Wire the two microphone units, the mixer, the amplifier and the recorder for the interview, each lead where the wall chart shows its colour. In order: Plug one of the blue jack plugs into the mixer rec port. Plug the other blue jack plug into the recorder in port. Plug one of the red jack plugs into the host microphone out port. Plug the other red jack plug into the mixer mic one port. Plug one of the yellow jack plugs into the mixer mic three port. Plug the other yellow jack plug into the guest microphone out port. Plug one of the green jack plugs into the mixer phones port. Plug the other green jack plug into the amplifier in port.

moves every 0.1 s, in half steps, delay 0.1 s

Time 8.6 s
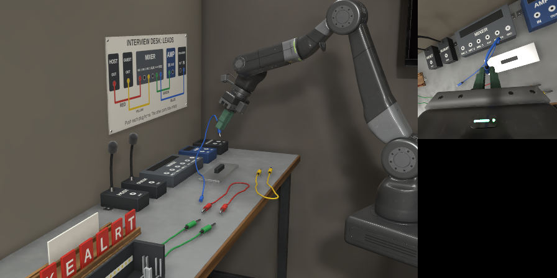C513 R506588683450586505549524584010e598492625

R436546592532474519500
R436552586528476518500
R437554580526480518500
R446556567521484514500
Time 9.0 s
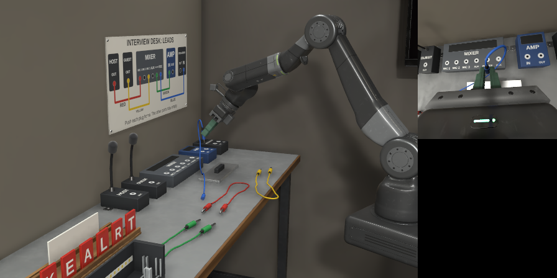C513 R491599703437577512529509595011e586503637

R456556550517486510500
R471550531511492507500
R483540516504498504500
R494522505
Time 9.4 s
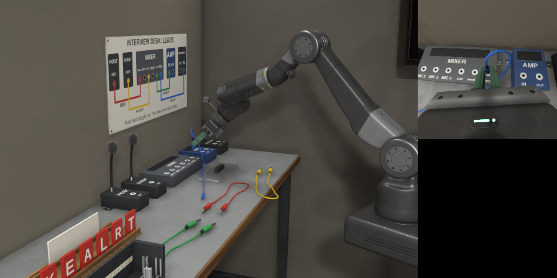C513 R483610712431571514521500598011e577515647

hold
hold
hold
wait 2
R500500498
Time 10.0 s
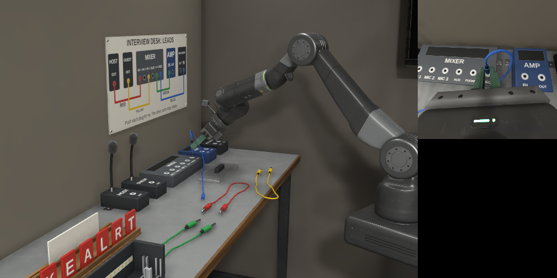C513 R482612713431571515521500598011e576516648

hold
hold
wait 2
R502502500
R502506500
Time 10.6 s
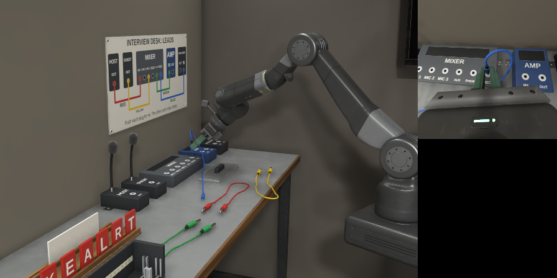C513 R482612713431571515521500598011e576517648

R500508500
R502508500
R502508498
R502508498
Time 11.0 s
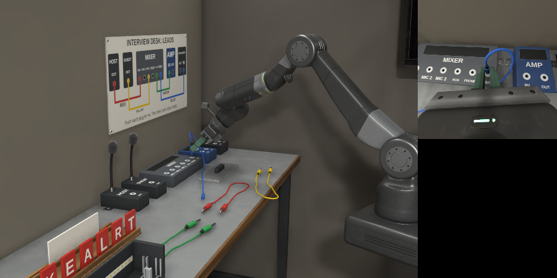C513 R482615713431571515521500598011e575518649

R502510500
R502512500
R502514498
R502514498500500500500
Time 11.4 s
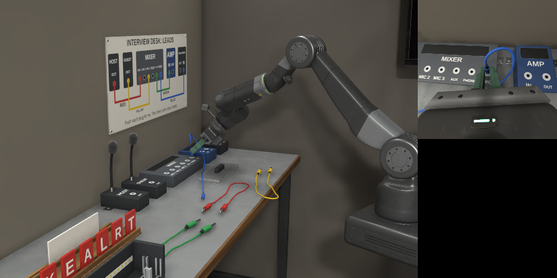C513 R482617713431571515521500598011e574519650

R502516498
R502520500
R502524500
R502526500
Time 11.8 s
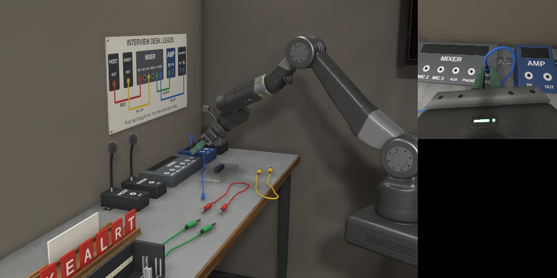C513 R482617713430569515521500598011e574519650

R502522498
hold
hold
R502506498
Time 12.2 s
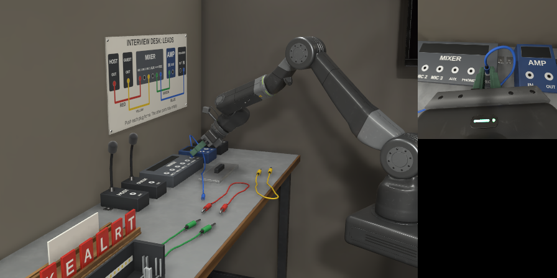C513 R482618713429569515521500598011e574520650

R502496498
R504494498
hold
R504492500
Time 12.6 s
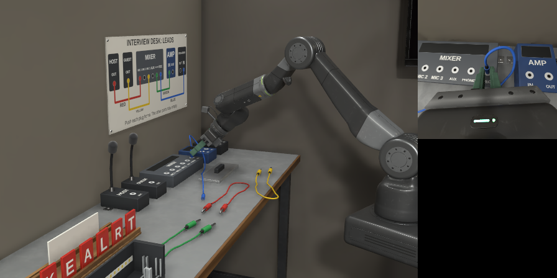C513 R482618713431571515521500598011e574519650

hold
R502498498
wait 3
R502498500500500500516
hold
hold
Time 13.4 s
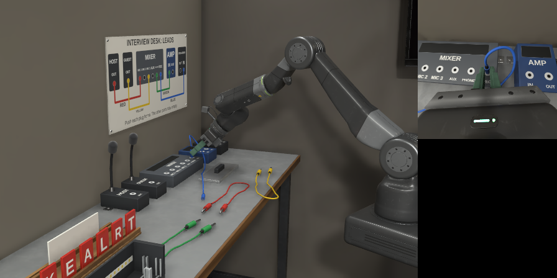C513 R482618713431571515521500598011e574519650

hold
R504498498
R522488494
R545474486
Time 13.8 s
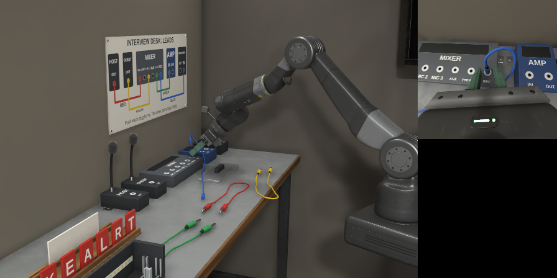C513 R482618712431571515521500598027e574519650

R560462470488502499500
R564458454472506497500
R551456441459512494500
R532458433453514492508
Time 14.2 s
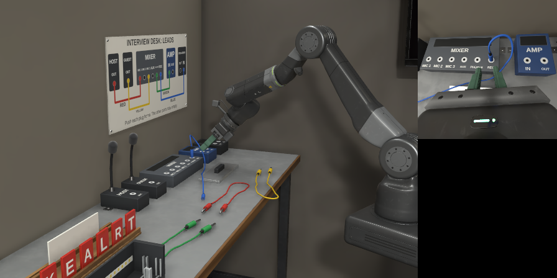C513 R494611706432572509523510597027e583509646

R513466428453516488500
R505474427452516484500
R501478428452516482500
R499482430454516482500
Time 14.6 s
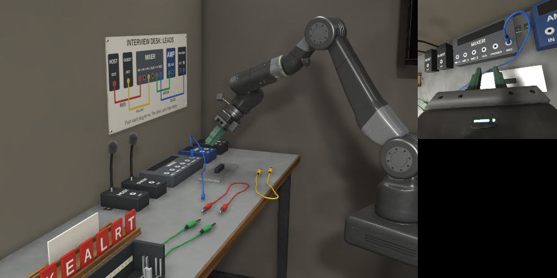C513 R498603691438578490537540584028e587504641

R498488432456516480500
R498492434458518476500
R498496434459518474500
R496496434461516471500
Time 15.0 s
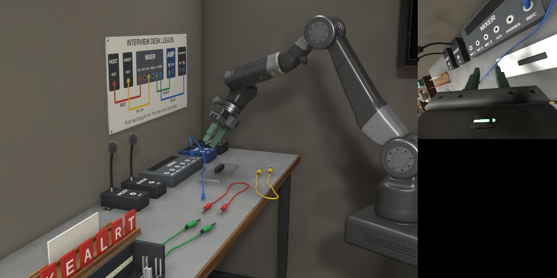C513 R497601676448581471555557561035e586504638

R496498434463516469500
R496498434465518467500
R498500432467518465500
R498502432469516465500
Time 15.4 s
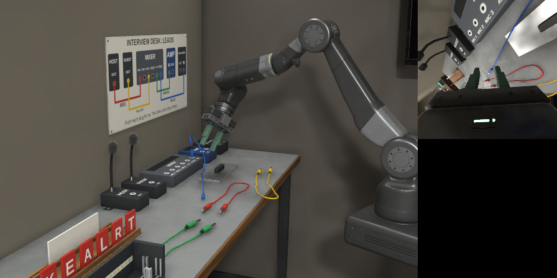C513 R496601661462581454575555535035e581506636

R498506430470516463500
R497510428472516458500
R497512424476514458500
R499518422478514458500
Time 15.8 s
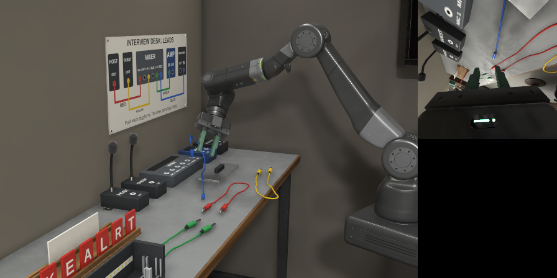C513 R495602646479577440593535514035e574510634

R499528428482514459500
R500540438487510463500
R502542458492506475500
R502538480495504488500
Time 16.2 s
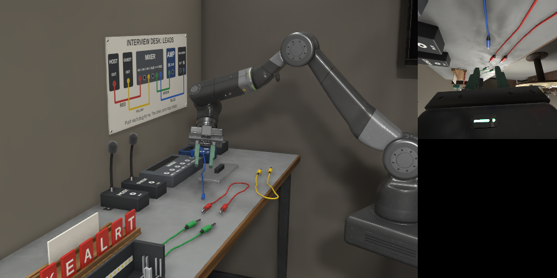C513 R495609630497572431600506501035e566517630

R503522494
hold
R502498500500500500500
R502498500
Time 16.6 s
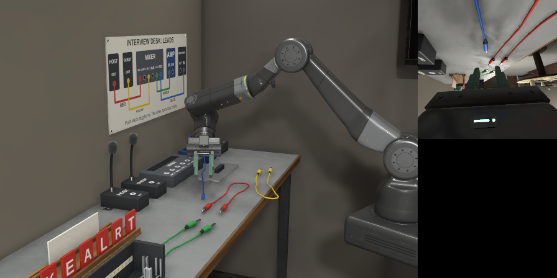C513 R495614627499571429600500499035e563520630

R502500500
R502516500
R502538500500502500500
R502554498
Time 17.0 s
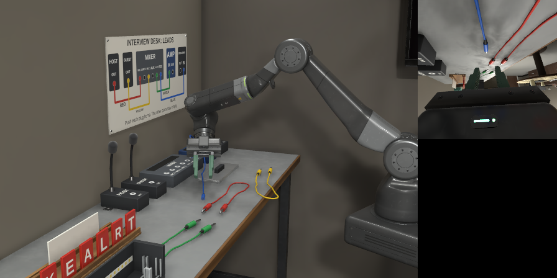C513 R494616627500571429600500499035e562521630

R504558498500502502500
R504548500
R504534502500502500500
R502518500
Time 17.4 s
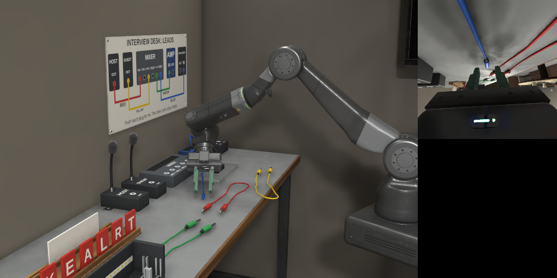C513 R495628627498570429600500498035e558526632

hold
hold
R502498500502500500465
hold
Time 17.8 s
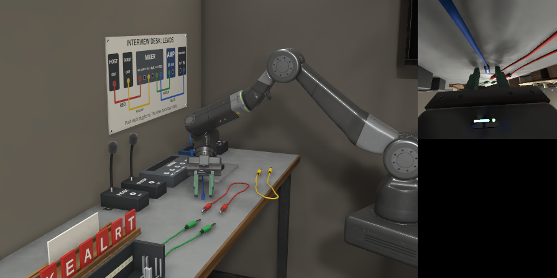C513 R494631627498570429600500497035e557528632

hold
hold
hold
hold
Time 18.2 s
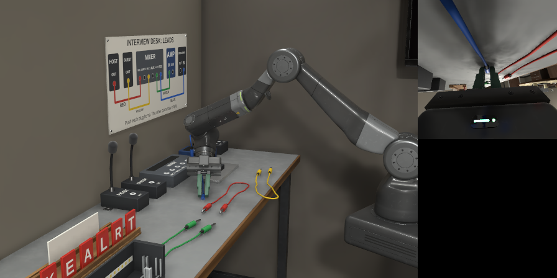C513 R494631626498571430600500497011e557527632

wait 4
R504498502
hold
hold
hold
R502472502
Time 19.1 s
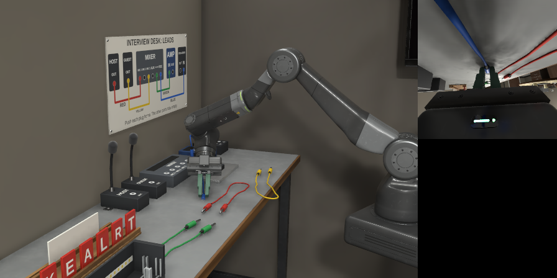C513 R495631627498571430600500497011e557527632

R502444504
R503422512506496503500
R504410524513494507500
R506404542519492508500
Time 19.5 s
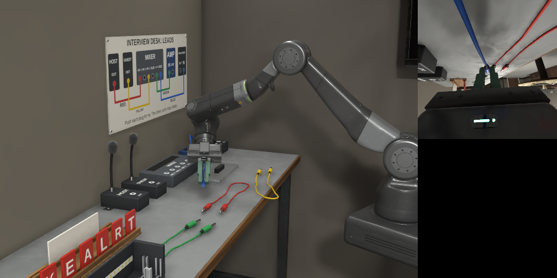C513 R495618629498573432600502499011e561522631

R510406559521492508500
R511412573523490508500
R512420585525488510500
R513432595527488510500
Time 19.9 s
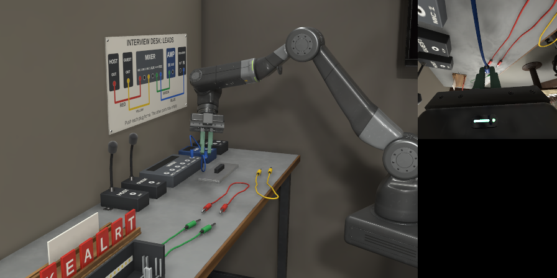C513 R496598643497584445599508507011e570512630

R515440601529488511500
R518450607531488511500
R520458611533488513500
R525468614533486513500
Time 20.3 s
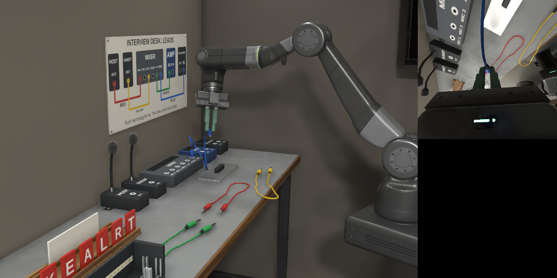C513 R499585666494593465597514518011e576508633

R529476616535486513500
R529486618535486513500
R531490618536486515500
R531496618536486515500
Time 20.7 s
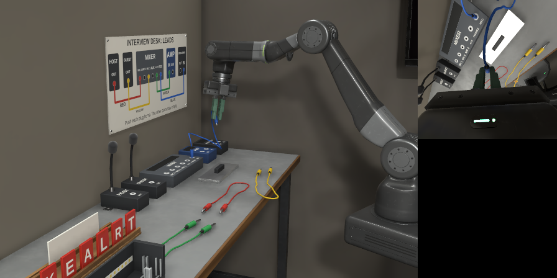C513 R505581693486598489593517533011e581507637

R531500618538486515500
R527508618537486513500
R523512618535486513500
R519518619533486513500
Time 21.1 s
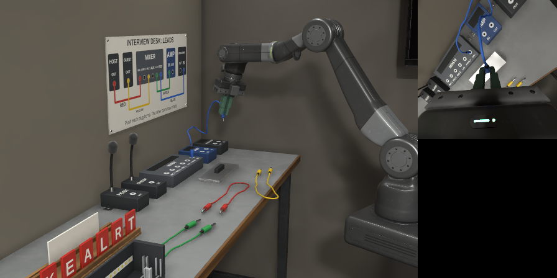C513 R511581719476596513587515547011e586506642

R515522619533488513500
R507530616533488513500
R500538612531488513500
R494544609529488513500
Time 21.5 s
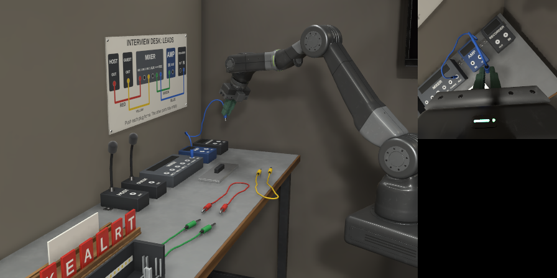C513 R513587745465588533580510559011e586510652

R488550606527488512500
R485556602525490510500
R485560594523492510500
R485562578521494510500
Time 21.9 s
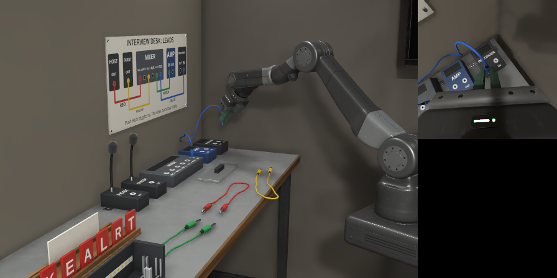C513 R511598769456577545575504566011e583523664

R487562557517494506500
R489552535511496505500
R492540517
R496520504
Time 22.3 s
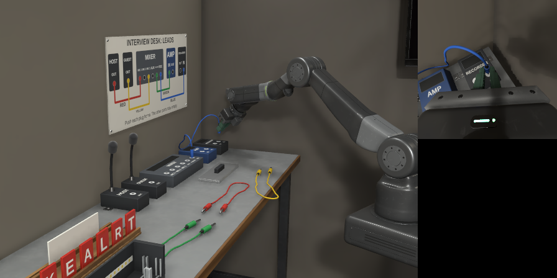C513 R508610780451570551572500569011e580536673

R500508500
hold
hold
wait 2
R500498496
